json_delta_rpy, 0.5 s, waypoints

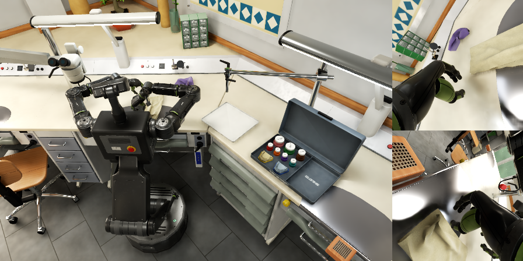R 397 40 62, 32 1 -95, -27 96 -8, 28, tips 15 25 124, 24 68 125, 6 68 125, -10 40 66, -21 39 60. L 594 96 64, 22 -3 -98, -54 83 -14, 27, tips 15 -26 124, 24 -68 125, 6 -68 126, -10 -40 66, -21 -40 59. Base. Camera -938 -536 1235, 69 10 -71, 8 -99 -6

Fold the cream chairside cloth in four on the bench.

{"right": {"position": {"x": 17.4, "y": -63.2, "z": 32.9}, "rotation": {"roll": 4.6, "pitch": 5.5, "yaw": -5.8}, "thumb": {"thumb_x": -0.1, "thumb_y": 0.2, "thumb_z": 0.0}, "index": {"index_x": 0.1, "index_y": 0.1, "index_z": 0.1}, "middle": {"middle_x": 0.3, "middle_y": 0.0, "middle_z": 0.3}, "little": {"little_x": -0.2, "little_y": 0.0, "little_z": -0.1}}, "left": {"position": {"x": -8.9, "y": -6.5, "z": 10.9}, "rotation": {"roll": 0.0, "pitch": 1.6, "yaw": 3.8}, "grip": 0.30, "thumb": {"thumb_x": 0.0, "thumb_y": 2.6, "thumb_z": 0.0}, "index": {"index_x": 0.0, "index_y": -1.2, "index_z": 0.0}, "middle": {"middle_x": 0.0, "middle_y": -1.0, "middle_z": 0.0}, "ring": {"ring_x": 0.0, "ring_y": 0.0, "ring_z": -0.8}, "little": {"little_x": 0.6, "little_y": 0.0, "little_z": -0.6}}, "base": {"forward": -0.2, "left": 0.0, "turn_left": 0.0}}
